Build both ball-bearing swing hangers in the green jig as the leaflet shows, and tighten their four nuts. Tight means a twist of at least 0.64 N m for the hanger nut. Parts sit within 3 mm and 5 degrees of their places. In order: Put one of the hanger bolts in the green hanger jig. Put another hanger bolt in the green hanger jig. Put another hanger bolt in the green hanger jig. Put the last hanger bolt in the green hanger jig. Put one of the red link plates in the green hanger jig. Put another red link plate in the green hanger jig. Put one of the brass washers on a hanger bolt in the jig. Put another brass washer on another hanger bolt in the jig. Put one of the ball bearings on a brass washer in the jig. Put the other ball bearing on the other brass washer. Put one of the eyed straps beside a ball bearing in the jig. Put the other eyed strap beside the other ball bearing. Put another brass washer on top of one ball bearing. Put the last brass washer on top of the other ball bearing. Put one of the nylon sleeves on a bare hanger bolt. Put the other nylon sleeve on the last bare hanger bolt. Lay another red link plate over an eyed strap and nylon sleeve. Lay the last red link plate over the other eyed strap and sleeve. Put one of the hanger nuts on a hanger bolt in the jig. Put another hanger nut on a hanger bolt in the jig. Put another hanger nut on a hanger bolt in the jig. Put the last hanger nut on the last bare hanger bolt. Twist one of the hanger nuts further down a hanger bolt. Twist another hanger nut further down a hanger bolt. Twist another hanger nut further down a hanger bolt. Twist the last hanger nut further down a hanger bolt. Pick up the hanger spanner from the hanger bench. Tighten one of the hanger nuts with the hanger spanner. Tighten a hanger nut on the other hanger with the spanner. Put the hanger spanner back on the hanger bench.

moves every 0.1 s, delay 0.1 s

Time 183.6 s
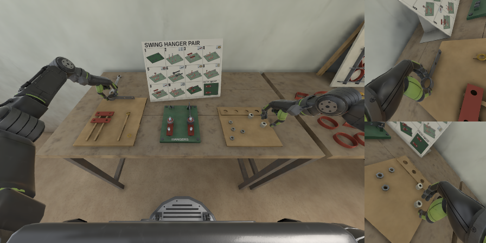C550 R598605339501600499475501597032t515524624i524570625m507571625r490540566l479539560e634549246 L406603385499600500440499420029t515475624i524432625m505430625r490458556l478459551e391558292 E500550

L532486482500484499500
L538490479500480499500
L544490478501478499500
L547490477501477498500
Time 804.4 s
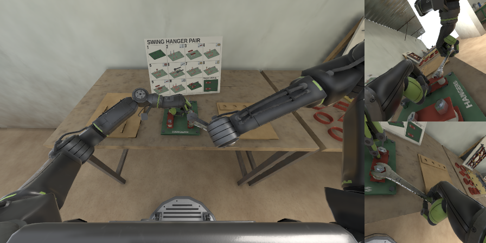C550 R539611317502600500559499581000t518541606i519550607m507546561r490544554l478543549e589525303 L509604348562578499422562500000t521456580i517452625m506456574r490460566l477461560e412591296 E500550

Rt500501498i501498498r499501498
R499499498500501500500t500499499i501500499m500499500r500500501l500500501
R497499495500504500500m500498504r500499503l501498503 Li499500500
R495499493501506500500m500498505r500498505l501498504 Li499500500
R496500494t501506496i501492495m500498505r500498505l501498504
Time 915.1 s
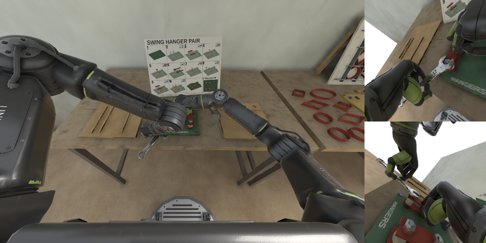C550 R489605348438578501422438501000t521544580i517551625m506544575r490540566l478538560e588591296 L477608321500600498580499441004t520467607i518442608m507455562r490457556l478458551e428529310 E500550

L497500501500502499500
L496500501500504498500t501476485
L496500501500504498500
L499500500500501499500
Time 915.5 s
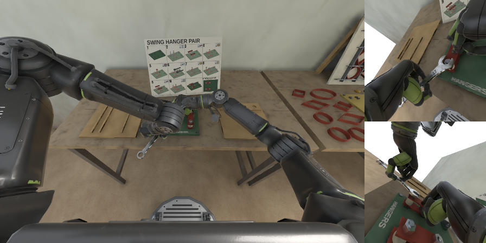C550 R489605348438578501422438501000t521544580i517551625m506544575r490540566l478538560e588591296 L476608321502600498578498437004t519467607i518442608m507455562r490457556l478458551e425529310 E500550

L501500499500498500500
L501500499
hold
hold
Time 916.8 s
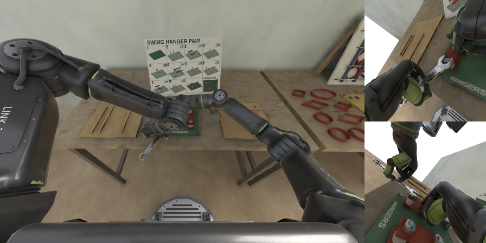C550 R489605348438578501422438501000t521544580i517551625m506544575r490540566l478538560e588591296 L478608320499600494583497444004t519467607i518441608m507455562r490457556l478458551e429530311 E500550

Ri499501500 L500499499498498501500
L500499499498498501500e506494499
L501499499498498501500e507491499
L501499499498498500500e507493499
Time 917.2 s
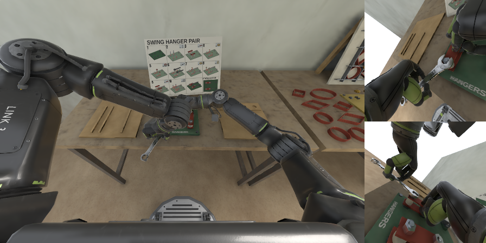C550 R489604348438578501422438501000t521544580i517551625m506544575r490540566l478538560e588591296 L478608320498600492585497447004t519467607i518441608m507455562r490457556l478458551e432528311 E500550

L501499499499498500500e506493499
L501499499499498501500e506497500
L500499499498498501500e504499500
L499499500498500500500
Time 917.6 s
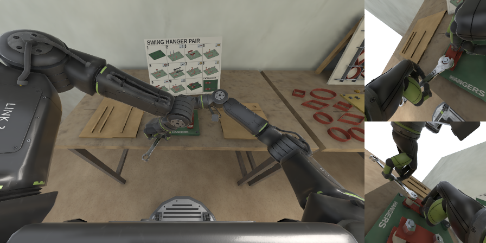C550 R489605348438578501422438501000t521544580i517551625m506544575r490540566l478538560e588591296 L479608319497599489586497450004t519467607i518441608m507455562r490457556l478458551e434527311 E500550

Ri500500499 L497499501499502500500
L496499501499504501500
L497499501498504501500
L498499500
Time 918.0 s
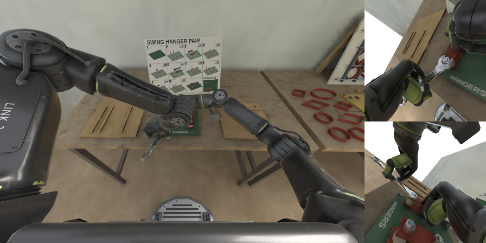C550 R489605348438578501422438501000t521544580i517551625m506544575r490540566l478538560e588591296 L478608320496599487584497446004t519467607i518441608m507455562r490457556l478458551e433526311 E500550

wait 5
Ri500500499
hold
Lt501477485i505523484
hold
hold
L498499500
L498499501500501500500
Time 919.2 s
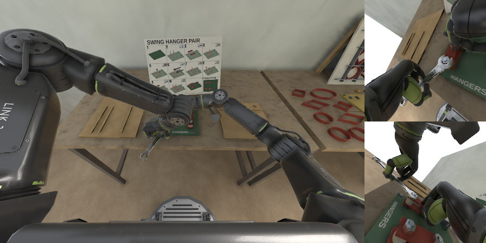C550 R489605348438578501422438501000t521544580i517551625m506544575r490540566l478538560e588591296 L477608320495599486584496446004t519467607i519441608m507455562r490457556l478458551e432526311 E500550

L495500503500507500500
L491500505500513500500
L489499506500516500500
Ri500499499 L490499507500516499500
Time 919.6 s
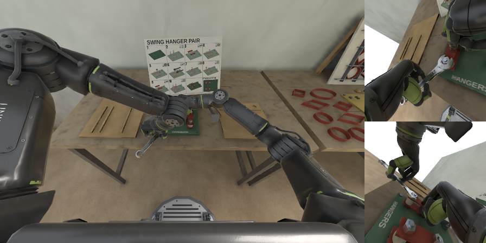C550 R489604348438578501422438501000t521544580i517551625m506544575r490540566l478538560e588591296 L474608322493599487572496431004t518467607i519441608m507455562r490457556l478458551e428526310 E500550

L490499507500516500500
L491499507500516500500
Ri500500499 L492499508500516500500
L492499509500516500500e484496493
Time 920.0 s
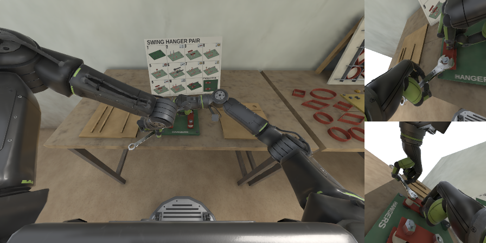C550 R489604348438578501422438501000t521544580i517550625m506544575r490540566l478538560e588591296 L471608325490599489556496418004t518467607i519441608m507455562r490457556l478458551e421525307 E500550

L492499509500516500500e484496492
L493499509501516500500e483498492
L494499510501516499500e483498491
L495499510500516499500e483498491
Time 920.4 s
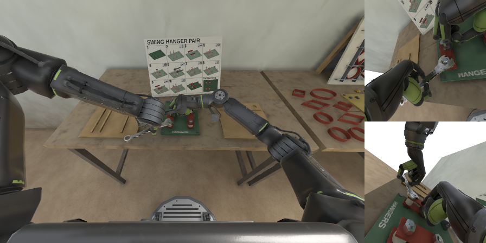C550 R489604348438578501422438501000t521544580i517550625m506544575r490540566l478538560e588591296 L467608330488599493532497405004t518467607i519441608m507455562r490457556l478458551e413523303 E500550

L495499510500516500500
L496499511500516500500
L497499511500516500500
L497499511500515500500
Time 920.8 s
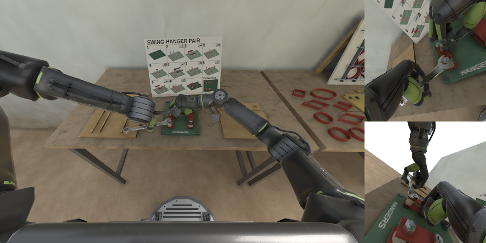C550 R489604348438578501422438501000t521544580i517550625m506544575r490540566l478538560e588591296 L466608335487599495508496400004t518467607i519441608m507455562r490457556l478458551e407524300 E500550

L498499507500509500500
Ri500501500
hold
hold
hold
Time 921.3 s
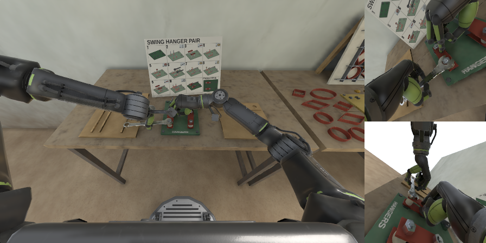C550 R489604348438578501422438501000t521544580i517551625m506544575r490540566l478538560e588591296 L466608337486599496503496400004t518467607i519441608m507455562r490457556l478458551e405525299 E500550

hold
L501500500500501500500
L501500504500506500500
L500499507500511500500
Ri499501500 L500498509500512500500
L500499508500512500500
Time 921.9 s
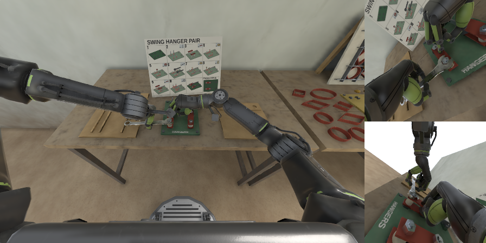C550 R489604348438578501422438501000t521544580i517550625m506544575r490540566l478538560e588591296 L466608339486599498490496401004t518467607i518441608m507455562r490457556l478458551e402525298 E500550

L500499505
hold
L501499500500501500500
Le501497500
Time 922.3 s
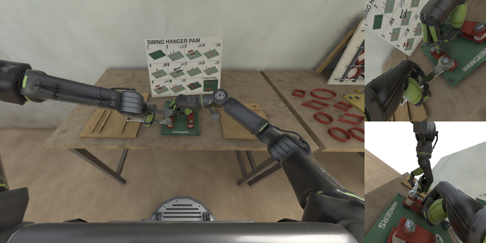C550 R489604348438578501422438501000t521544580i517550625m506544575r490540566l478538560e588591296 L466608341486599499483496401004t518467607i518441608m507455562r490457556l478458551e401526297 E500550

hold
hold
L501499503500505500500
L501499506500509500500e493506497
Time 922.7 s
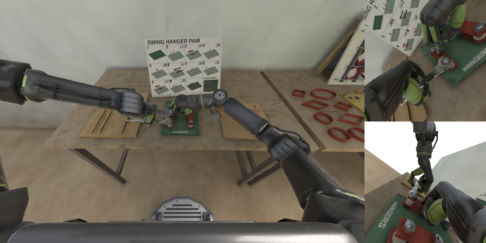C550 R489605348438578501422438501000t521544580i517550625m506544575r490540566l478538560e588591296 L466608341486599499482496402004t518467607i518441608m507455562r490457556l478458551e401525296 E500550

L501500508500511500500e491511497
L501500507500511500500e494509498
L501499504500507500500e497504499
hold
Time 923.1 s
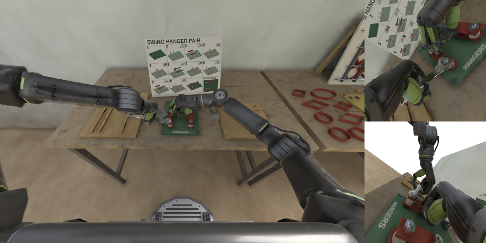C550 R489605348438578501422438501000t521544580i517550625m506544575r490540566l478538560e588591296 L466608344486599501467496406004t518467607i518441608m507455562r490457556l478458551e398529295 E500550

Ri499502500
hold
L501499500500501500500
L501499503500505500500
L502499506500509500500
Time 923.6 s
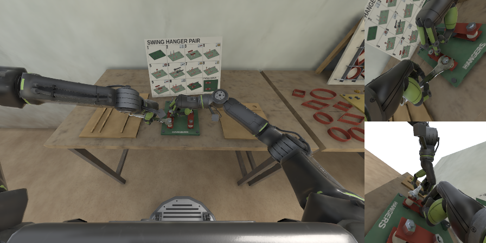C550 R489605348438578501422438501000t521544580i517551625m506544575r490540566l478538560e588591296 L466608345486599502464497407004t518467607i518441608m507455562r490457556l478458551e397529295 E500550

L503499507500510500500
L503499506500510500500
L502499503
L501499501
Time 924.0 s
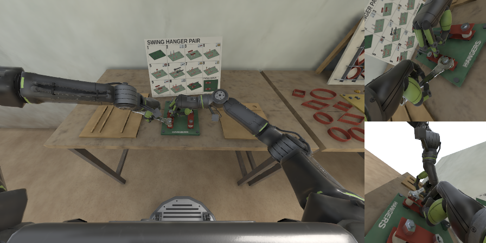C550 R489605348438578501422438501000t521544580i517551625m506544575r490540566l478538560e588591296 L467608348487599503453497412004t518467607i518441608m507455562r490457556l478458551e397529295 E500550

hold
hold
L503499504500507501500
L504499507500513501500
L504499506499510500500
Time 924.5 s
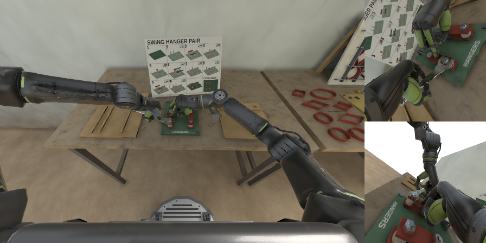C550 R489605348438578501422438501000t521544580i517551625m506544575r490540566l478538560e588591296 L468608349487599504447496416004t518467607i518441608m507455562r490457556l478458551e397529295 E500550

hold
hold
hold
L502499502500504500500
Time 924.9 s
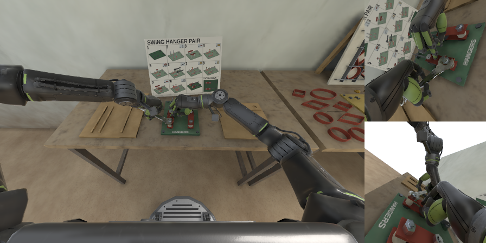C550 R489605348438578501422438501000t521544580i517551625m506544575r490540566l478538560e588591296 L469608350487599504442496419004t518467607i518441608m507455562r490457556l478458551e397529295 E500550

L503499504500509500500
L504500505500510501500
L505500505500509501500e501506503
L503499503500506500500e498508501
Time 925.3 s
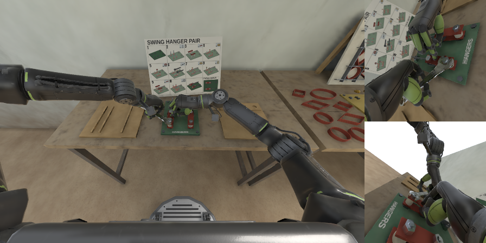C550 R489605348438578501422438501000t521544580i517551625m506544575r490540566l478538560e588591296 L470608352487599506433496426004t518467607i518441608m507455562r490457556l478458551e398530296 E500550

L501499501
hold
hold
L504500503500507501500
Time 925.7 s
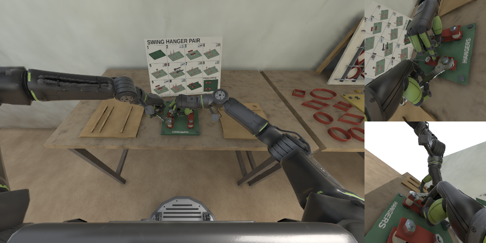C550 R489604348438578501422438501000t521544580i517551625m506544575r490540566l478538560e588591296 L470608353488599506430496429004t518467607i518441608m507455562r490457556l478458551e397531296 E500550

L506500506500513501500
L505499504500510500500
hold
L501499500
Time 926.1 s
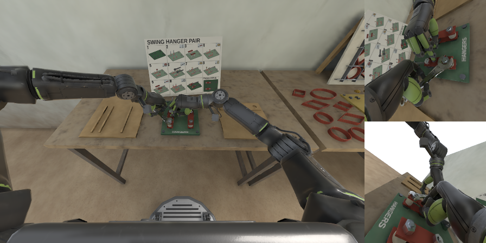C550 R489604348438578501422438501000t521544580i517550625m506544575r490540566l478538560e588591296 L472608354489599508422496438004t518467607i518442608m507455562r490457556l478458551e398532297 E500550

hold
hold
L503499501500503500500
L504499503500507500500
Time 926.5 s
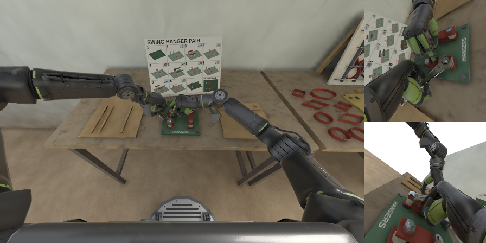C550 R489604348438578501422438501000t521544580i517550625m506544575r490540566l478538560e588591296 L472608355489599508420496439004t518467607i518442608m507455562r490457556l478458551e398532297 E500550

L505499504500509500500
Ri499503500 L506499503500508500500
L504499502500505500500
hold
